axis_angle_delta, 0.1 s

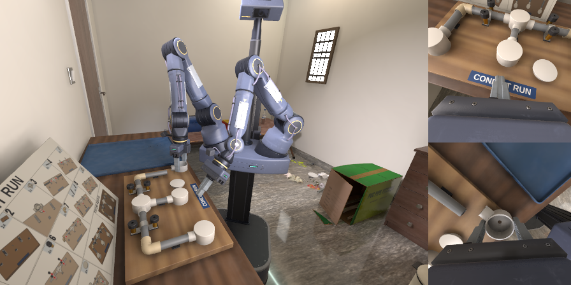R 274 -277 37, 0 0 -100, -100 9 0, 59. L 447 -130 36, 50 -46 -73, -67 -74 1, 0. Base. Camera 1032 40 478, -91 -19 -36, -22 97 4

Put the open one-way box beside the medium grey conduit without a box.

right position: 0.0 0.0 -0.1; rotation: -0.45 0.89 0.11 0.1; gripper: 7.4
left position: -0.5 0.6 -1.6; rotation: 0.74 0.67 0.04 2.9
base: 0.0 0.0 0.0
